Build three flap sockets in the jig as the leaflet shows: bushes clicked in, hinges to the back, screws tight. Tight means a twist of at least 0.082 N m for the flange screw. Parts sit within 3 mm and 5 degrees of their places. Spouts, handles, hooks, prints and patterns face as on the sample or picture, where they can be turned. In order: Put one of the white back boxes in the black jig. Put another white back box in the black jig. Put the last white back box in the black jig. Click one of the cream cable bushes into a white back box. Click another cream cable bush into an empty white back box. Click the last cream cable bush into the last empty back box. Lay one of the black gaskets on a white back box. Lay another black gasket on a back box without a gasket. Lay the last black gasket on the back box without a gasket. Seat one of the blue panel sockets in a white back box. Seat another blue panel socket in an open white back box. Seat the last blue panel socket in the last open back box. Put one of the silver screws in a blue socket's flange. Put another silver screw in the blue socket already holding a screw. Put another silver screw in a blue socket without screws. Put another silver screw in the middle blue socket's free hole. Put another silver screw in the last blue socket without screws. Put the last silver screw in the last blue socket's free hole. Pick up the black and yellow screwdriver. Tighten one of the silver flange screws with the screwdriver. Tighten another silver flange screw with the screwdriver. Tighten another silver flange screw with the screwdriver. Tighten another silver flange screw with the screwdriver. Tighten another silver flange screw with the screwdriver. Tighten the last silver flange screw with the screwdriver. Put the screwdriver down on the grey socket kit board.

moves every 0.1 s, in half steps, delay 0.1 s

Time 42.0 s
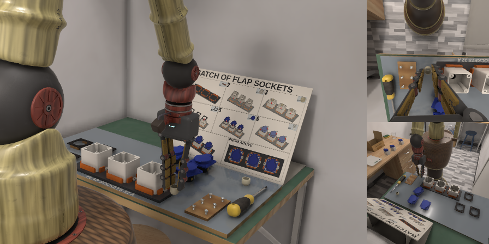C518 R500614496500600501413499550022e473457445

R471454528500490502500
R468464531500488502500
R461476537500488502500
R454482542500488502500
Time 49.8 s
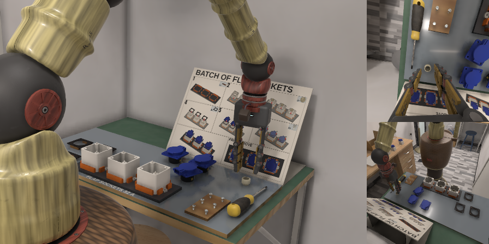C518 R549617528500600500407500537038e500482463

hold
hold
R500510498
R500524498
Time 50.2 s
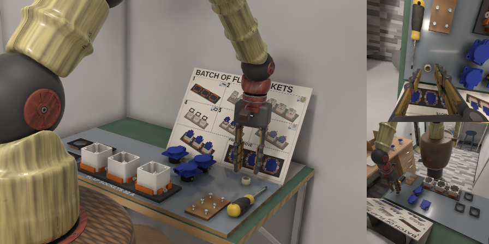C518 R549617528500600500407500537038e500482463

R500530498
R500522498500500500482
R500512498
R499504496
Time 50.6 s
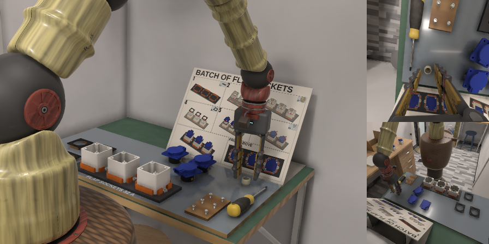C518 R550623528500600500407500537038e501485464

hold
hold
hold
hold
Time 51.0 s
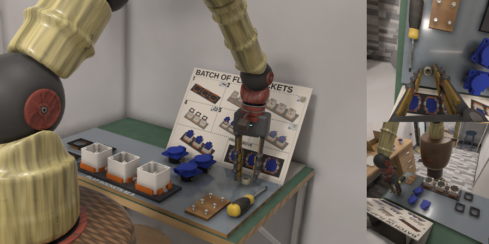C518 R549624528500600500407500537030e501486464

R500498498
R500498498500500500495
hold
hold
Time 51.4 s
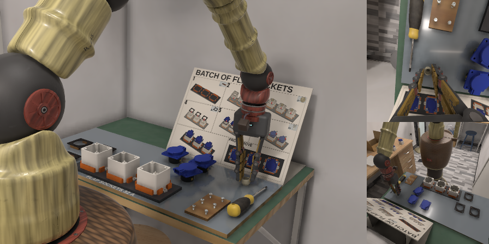C518 R549624528500600500407500537022e501486465

R497490496
R487482497502498500500
R461470490502496500500
R431464482500494502500
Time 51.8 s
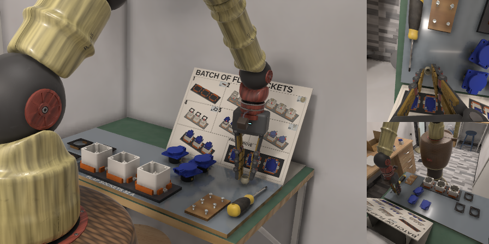C518 R548622528500600500407500536022e500485464

R405460477498492502500
R395460475499492504500
R393460475499492504500
R392460473499492504500
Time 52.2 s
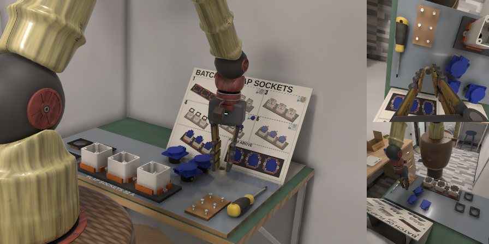C518 R529614524499600500405499531022e490473460

R392460473499492504500
R392460473501492504500
R392460473501492504500
R394462473499492506500
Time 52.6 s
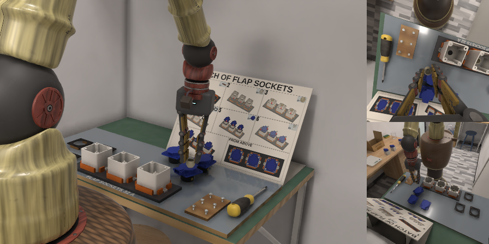C518 R507607519498600501403498526022e478463455

R405474475499492506500
R420488480499494504500
R449504488498496502500
R472514494
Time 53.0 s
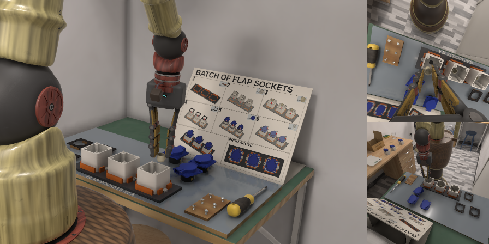C518 R489603515496600500402496521022e468456449

R491512496
R497504496500500502500
R501496496
hold
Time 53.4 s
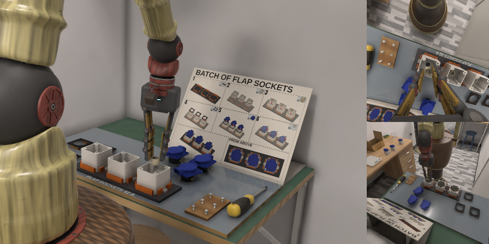C518 R487606515495600500402495521022e467457451

hold
hold
hold
R500496500
hold
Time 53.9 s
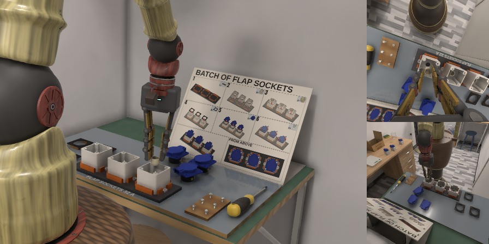C518 R487605514495600500402495521022e467457450

hold
hold
R500512498498500500500
R500528498494500501500
R498542498
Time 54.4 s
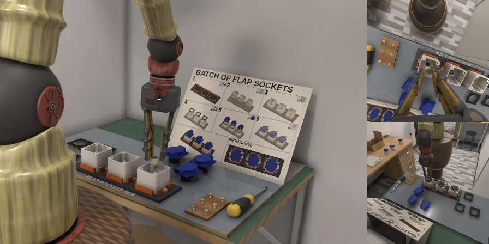C518 R486606515495600499402495521022e467457451

R498540498
R499534494
R499524494502500500510
R499512496500500500504
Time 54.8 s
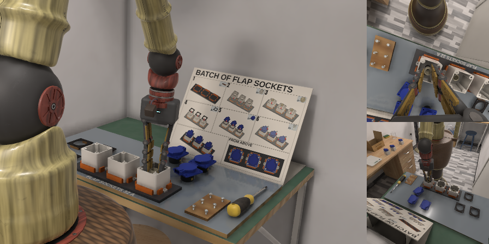C518 R486615515494600497402495521022e468462457

hold
hold
hold
hold
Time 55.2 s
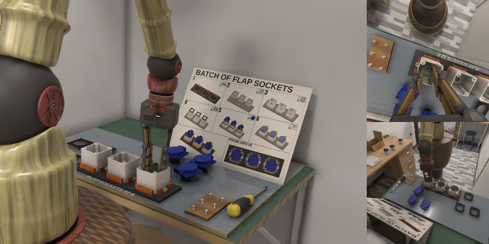C518 R486617515494600496402495521027e469464458

R502496498502500500492
hold
R502496498500500500503
hold
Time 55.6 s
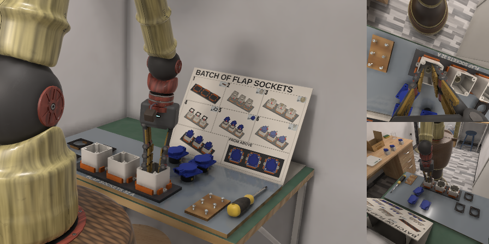C518 R486617515494600497402495521023e469464457

R500498498
hold
hold
R501496496500500500476
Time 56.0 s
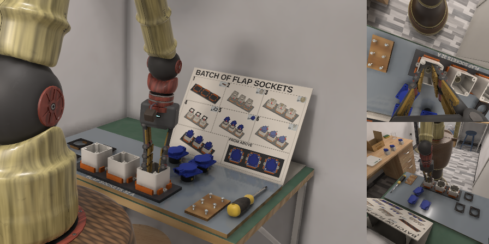C518 R486617515494600497402495521024e469464458

hold
hold
R500496498
hold
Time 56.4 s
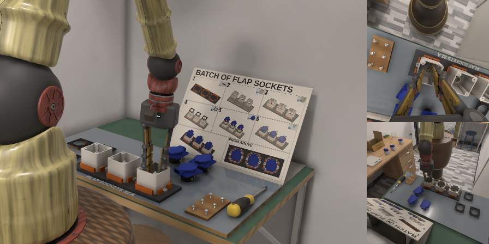C518 R486617515494600497402495521026e469464458

hold
hold
hold
hold
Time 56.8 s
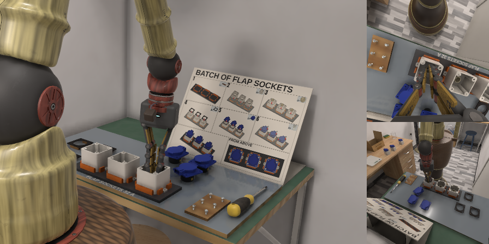C518 R486617515494600497402495521002e469464458

hold
R500498498502500500500
R500504498503498495500
R497508496505498493500
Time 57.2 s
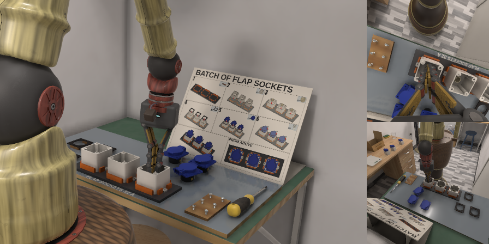C518 R486617515494600497402495521000e469464458

R495514497505498493500
R497516496505500493500
R500518498
R500518498
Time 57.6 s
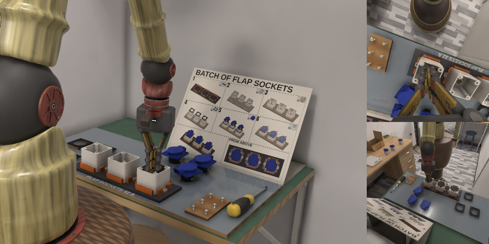C518 R485620515499600500402499520000e467464458

R500524498
R500528498
R500530498
hold
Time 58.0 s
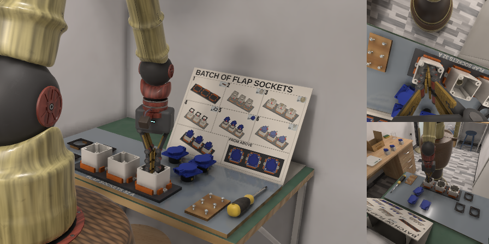C518 R485620515500600500402500520000e467465459

hold
R500512498
R500492498
R500462498
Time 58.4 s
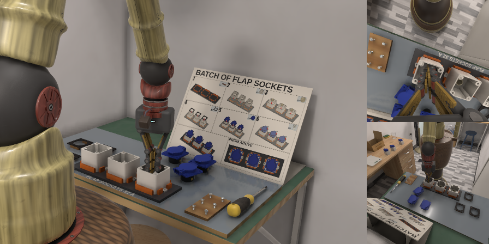C518 R485620515500600500402500520000e467465459

R500434498
R494426499
R487440507500502500540
R477460527500506500540
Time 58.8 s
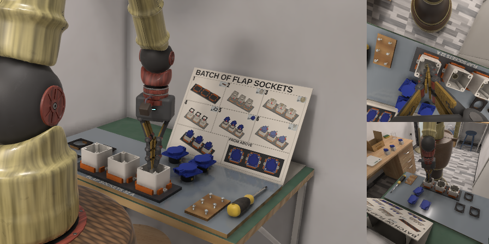C518 R485611516500600500402500520000e465459453

R469474545500508500540
R455490560498512500540
R446496573500514500540
R439502580500514500540
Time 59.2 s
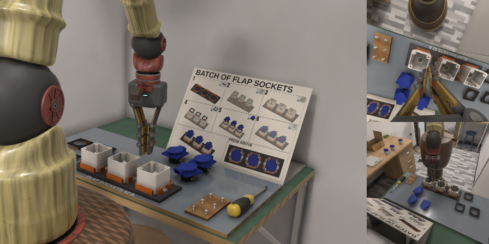C518 R479605524500600500403500525007e461458455

R435506581502514502540
R436508583502514502540
R438508583502516502540
R438508584502516500536
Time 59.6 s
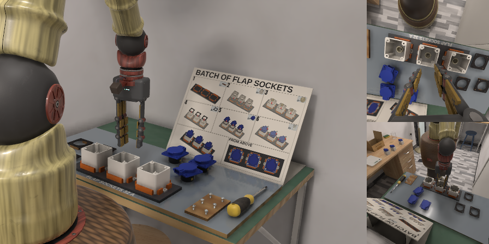C518 R466607541500600499406501535042e455465465

R436508585502516502500
R436508583502514502500
R438510583502514502500
R444516573502512500500
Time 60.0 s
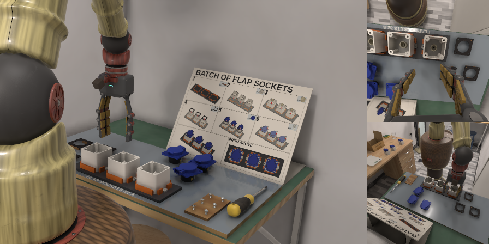C518 R453609559500600499411501545078e449475476

R452522563502512502500
R465530546502510502500
R476534532502508502500
R487532517502506500500
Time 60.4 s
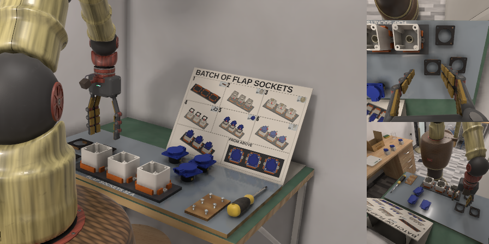C518 R442614573500600499415501553078e443486485

R493524508502506500500
R498514498
hold
hold
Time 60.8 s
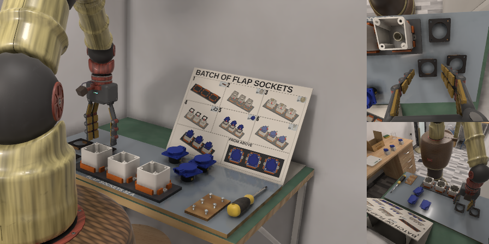C518 R440620576501600500417501556078e442492488

hold
R502496498
hold
hold
R502494498
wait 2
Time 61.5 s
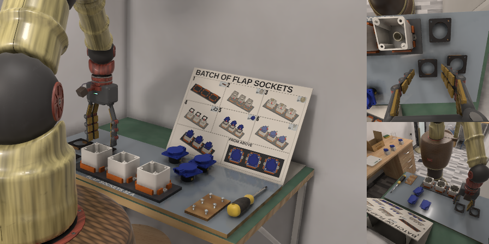C518 R440620576501600500417501556078e442492488

hold
R501508496
R501520496
R501526496
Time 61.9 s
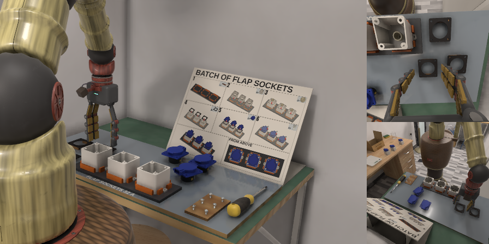C518 R441621576501600500417501556078e442492488

R500520498500500502481
R500510498
R502504498
hold
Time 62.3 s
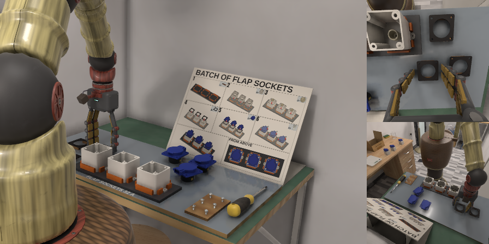C518 R441626576500600500417500556078e443495489

hold
R499496496
hold
hold
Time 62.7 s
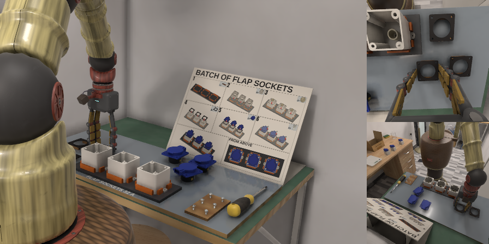C518 R441626576500600500417500556062e443495489

R502496498500500500495
hold
hold
R499478496
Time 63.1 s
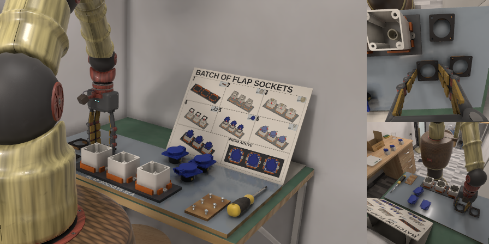C518 R441626576500600500417500556062e443495489

R499460494
R500440490
R502434479
R502434469
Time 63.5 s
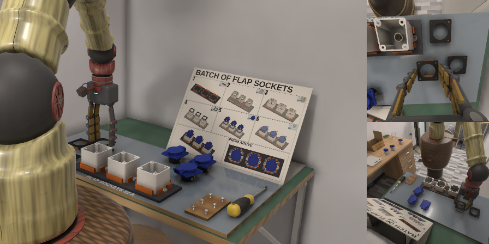C518 R441618574500600500417500556062e443491487

R503442456
R503454446
R503462436
R504470422
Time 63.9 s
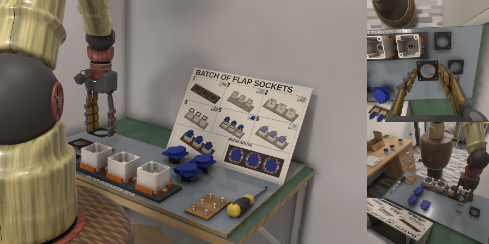C518 R441608566500600500417499556062e443479480

R504478411
R504490411
R504500423
R504512450
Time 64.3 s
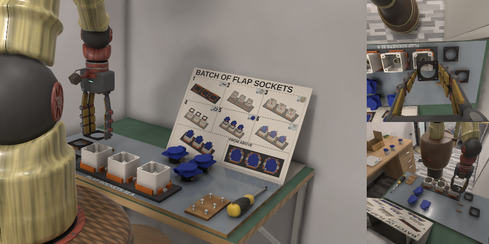C518 R442605549500600501417499556062e443468470

R503518475
R500512492
hold
hold
